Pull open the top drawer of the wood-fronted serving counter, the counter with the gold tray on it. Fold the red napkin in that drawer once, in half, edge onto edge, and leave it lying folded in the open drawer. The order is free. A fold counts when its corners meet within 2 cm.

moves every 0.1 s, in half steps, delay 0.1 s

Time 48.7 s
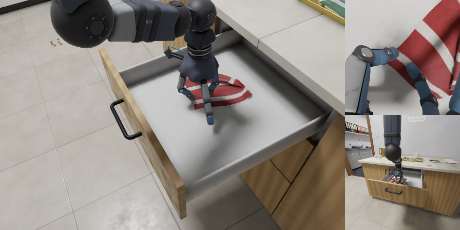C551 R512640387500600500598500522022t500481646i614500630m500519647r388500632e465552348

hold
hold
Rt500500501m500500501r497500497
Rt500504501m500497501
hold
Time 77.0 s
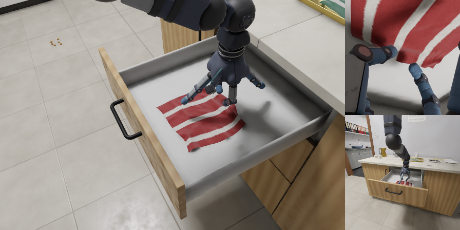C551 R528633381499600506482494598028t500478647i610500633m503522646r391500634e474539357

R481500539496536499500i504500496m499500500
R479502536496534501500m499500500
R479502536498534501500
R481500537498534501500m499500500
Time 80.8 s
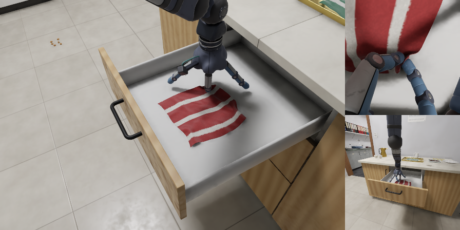C551 R521641398501600501515499599000t500493647i615500629m500508647r390500633e481538361

Rt500507496i498500502m500490494r496500497
Rt500512493i494500505m500483490r499500499
Rt500515492m500478487r504500503
R497504497i494500505r506500505
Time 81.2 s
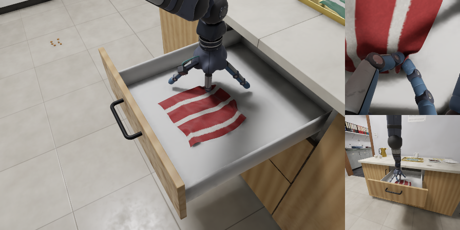C551 R521641398501600501515499599000t500493647i611500632m500508647r389500633e481539361

R497496495i494500505r506500505
R497486493i493500505r507500505
R498482491i493500505
R498484489t500515491i493500504
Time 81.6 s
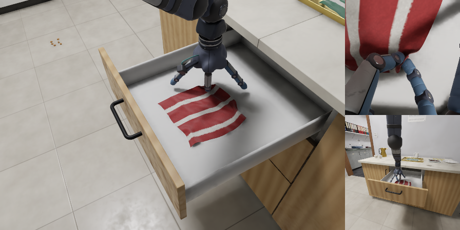C551 R520639397500600500515500599000t500493647i604500638m500508648r397500639e479539360

R499490494i493500504r503500502
Ri494500503r503500502
R500500500i494500503
Ri495500503
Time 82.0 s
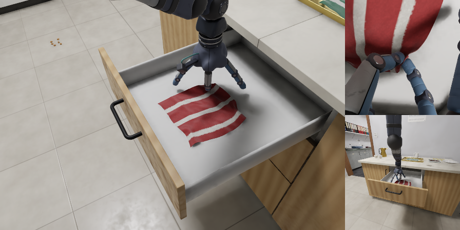C551 R520638396500600500515500599000t500493647i596500642m500508648r401500641e478539358

R499500498i495500502
R496492489502496500500
R495484476504492501500
R491476461506490501500
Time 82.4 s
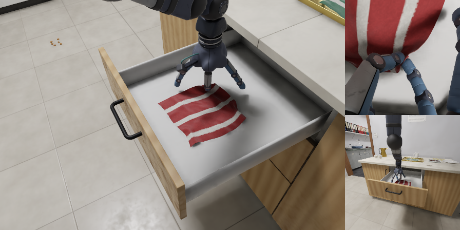C551 R520636394500600501513499599000t500493647i590500645m500508648r402500642e476539357

R489470450508488500500
R492476439512490501500
R497486436512494501500
R501498434512496501500
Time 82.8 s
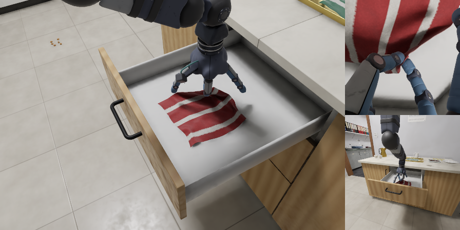C551 R518631383499600509506491599000t500493647i590500645m500508648r402500642e466538353

R501506433512498501500
R503510433512500501500
R505514433512502501500
R508516432512504501500
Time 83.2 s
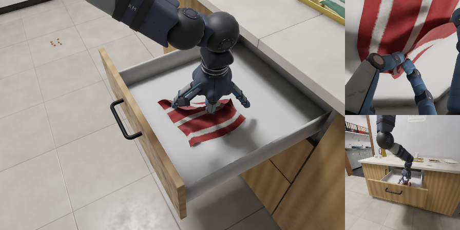C551 R518632369498598519504481598000t500493647i590500645m500508648r402500642e463537361

R513518435510504500500
R527520447508504502500
R541518464508502502500
R548512497502500500500
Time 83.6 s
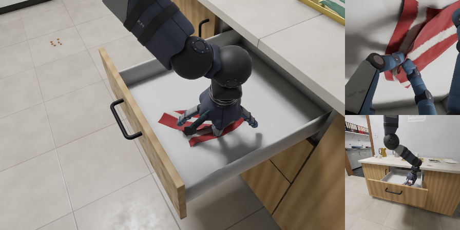C551 R523636357498596527507473596000t500493647i590500645m500508648r402500642e473539361

R547506529496500501500
R546502550494500501500
R546500548494500499500
R536500539496500499500
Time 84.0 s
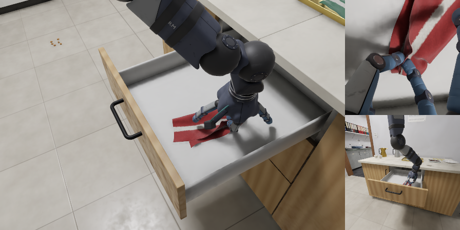C551 R533638363498597525506476597000t500493647i590500645m500508648r402500642e482538356

R524500528498500501500
R513500513498500500500
hold
hold
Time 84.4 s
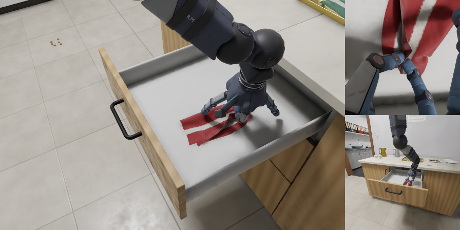C551 R538638368498597522506478597000t500493647i590500645m500508648r402500642e486538356

hold
R495494505502492500500
R489488510504486501500
R486484515504480501500
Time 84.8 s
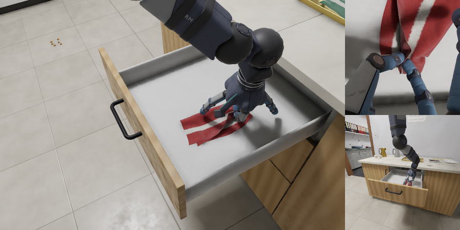C551 R537637369497597523503477597000t500493647i590500645m500508648r402500642e486538356

R483480519503474503500
R496472518500478502500
R511466513494490501500
R527472506490504498500
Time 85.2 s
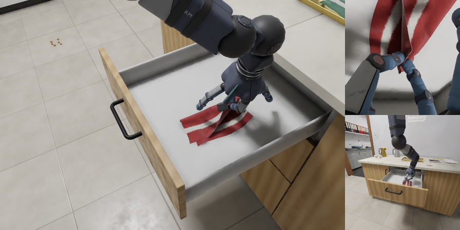C551 R535632372492597522488477597000t500493647i590500645m500508648r402500642e484538357

R538482497488516497500
R541496491491518496500
R537512490497514493500
R522528493506504493500
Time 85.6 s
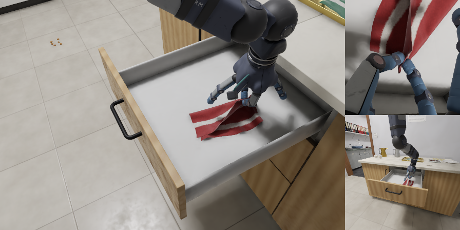C551 R543629372497599516497484599000t500493647i590500645m500508648r402500642e486538357

R509538496514494493500
R500536498514492493500
R499526498512494494500
R498514500
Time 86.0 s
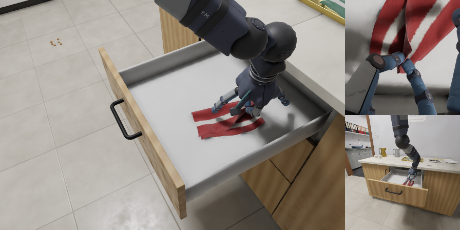C551 R545637371501597526493474596000t500493647i590500645m500508648r402500642e492537355

hold
hold
hold
hold
Rt500508494i506500497m500485490r496500497
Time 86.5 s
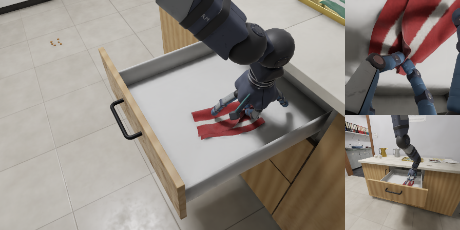C551 R545637371501596526492474596000t500493647i590500645m500508648r402500642e492537355

Rt500497498i517500491m500499496r492500494
Rt500490500i519500488m500509499r486500489
Rt500489500i515500490m500512500r486500489
Rt500491501i510500492
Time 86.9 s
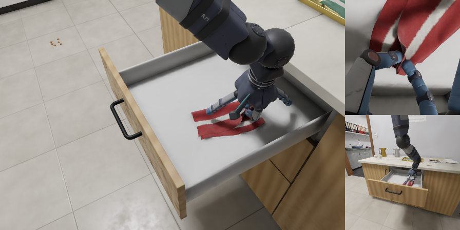C551 R545637371501596526493474596008t500487646i606500636m500511645r392500634e492537355

Rt500497500m500505501
Rr499500499
R502498500t500499500i502500498m500501500
R505490495m500501500
R507480489i503500497
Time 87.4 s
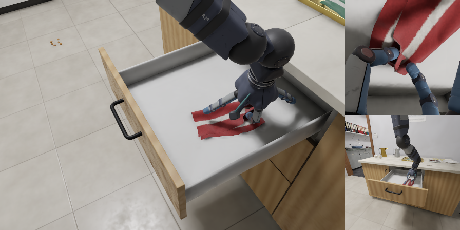C551 R545637371501596526493474596022t500481646i612500631m500519647r386500629e492537355

R504468482498500501500
R497460479495500503500
R484458480491500502500
R469460483489500502500
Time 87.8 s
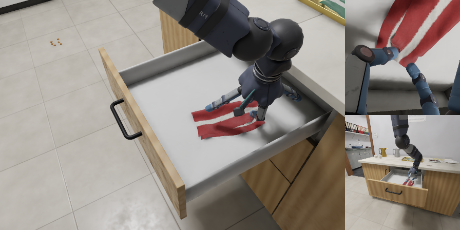C551 R545629367500597524493477597023t500480646i612500631m500520646r386500629e487538356

R460464488489498502500
R459468492491498502500
R466476496491500502500
R476484496
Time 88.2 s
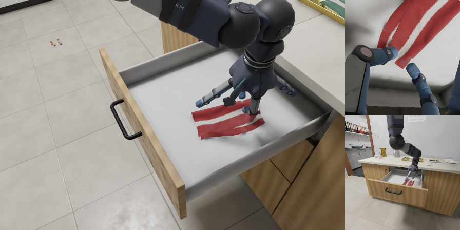C551 R538622364499599517492483598023t500480646i612500631m500520647r386500629e479539358

R488492499498500501500
R496498499
hold
hold
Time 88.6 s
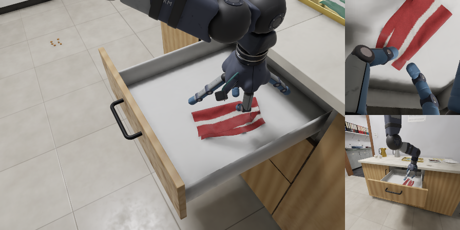C551 R535620364499599514493486599023t500480646i612500631m500520647r386500629e476539359

R504504501496492499500
R507508504493484496500
R510510509491478496500
R512512509487472495500
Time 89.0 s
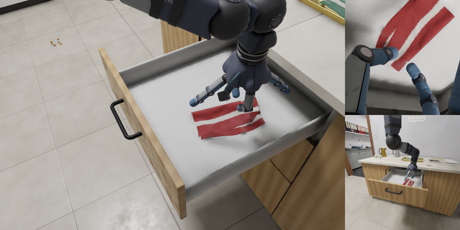C551 R535621364499599511487489598023t500480646i612500631m500520647r386500629e475539359

R517514508485468492500
R512516509485466492500
R513516507485468492500
R515516508488468491500
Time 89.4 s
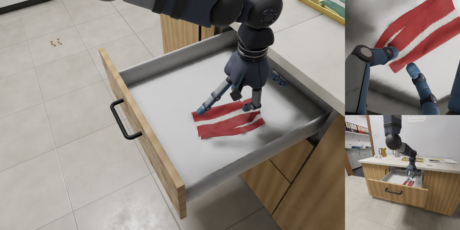C551 R538624366502600502464499593023t500480646i612500631m500520647r386500629e475539358

R513518507488466489500
R513518507488466489500
R513518507488468489500
R515520508489468487500
